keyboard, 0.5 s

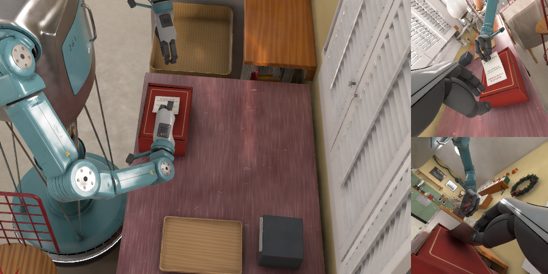R -36 1337 1053, 6 56 83, 14 -83 54, 0, tips 15 41 124, 21 52 124, 5 55 124. L -41 1299 1241, 6 98 -17, -35 18 92, 24, tips 15 -27 124, 21 -66 125, 4 -66 125. Base. Camera 2224, 5 81 59, 100 -6 0

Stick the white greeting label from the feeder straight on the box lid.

R> f5 s3
